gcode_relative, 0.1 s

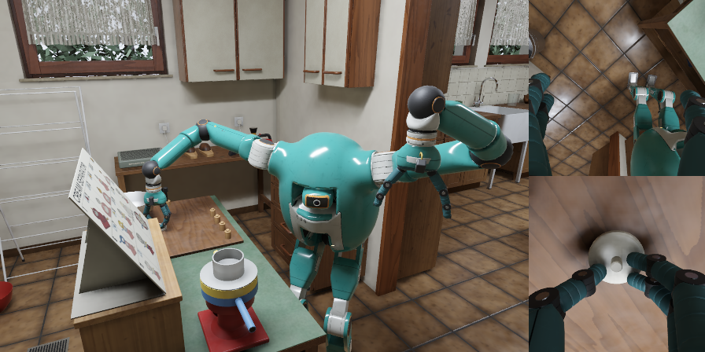R 297 -618 41, 0 0 -100, -40 92 0, 20, tips 0 -19 145, 12 18 146, -12 18 147. L 440 338 356, 0 -1 -100, 9 -100 1, 126, tips 0 75 145, 12 -74 147, -12 -74 147. Base. Camera 1262 377 685, -84 -43 -32, -45 89 -1

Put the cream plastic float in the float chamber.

T1 G91 G1 X0.0 Y0.0 Z0.0 A0.0 B0.0 C0.0 S19.1
T1 M100 (thumb) 0.0 3.2 0.5
T1 M100 (index) 0.0 -2.2 -0.1
T1 M100 (middle) 0.0 -2.7 0.0
